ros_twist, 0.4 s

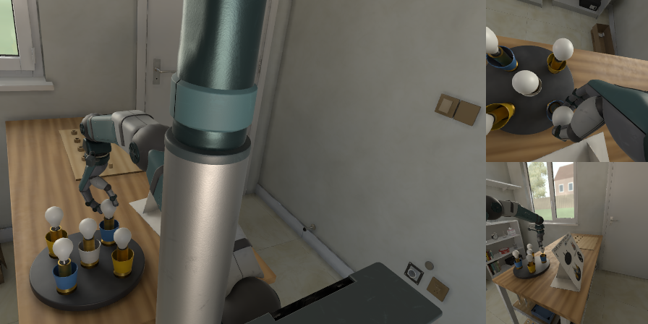R 676 43 158, -42 -43 -80, 55 57 -60, 38, tips 15 19 124, 21 72 125, 4 72 125. Base. Camera -235 280 796, 71 -55 -44, -55 -82 14

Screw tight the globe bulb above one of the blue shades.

twist: {linear: {x: 0.005, y: -0.006, z: -0.002}, angular: {x: 0.00, y: -0.01, z: -2.10}}
gripper: {position: 0.024}
thumb: {thumb_x: 0.000, thumb_y: 0.000, thumb_z: 0.000}
index: {index_x: 0.000, index_y: 0.000, index_z: 0.000}
middle: {middle_x: 0.000, middle_y: 0.000, middle_z: 0.000}
cmd_vel: {linear: {x: 0.000, y: 0.000}, angular: {z: 0.000}}
